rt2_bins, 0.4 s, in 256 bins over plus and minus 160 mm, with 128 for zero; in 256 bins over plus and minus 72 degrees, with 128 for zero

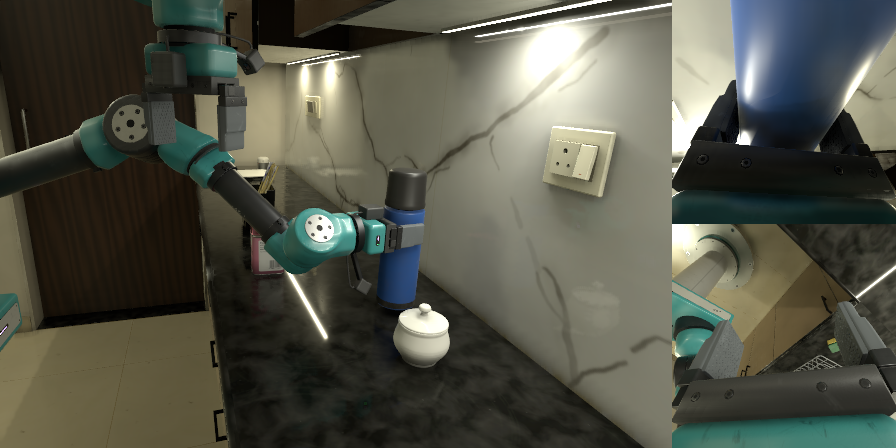R 550 -205 349, 1 -1 -100, 79 -62 1, 94. L 911 -51 169, 98 19 0, -19 98 0, 72. Camera 568 -767 409, 27 92 -29, 96 -27 4

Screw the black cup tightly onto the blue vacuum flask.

0 128 128 128 128 128 128 1 171 151 125 128 128 131 86
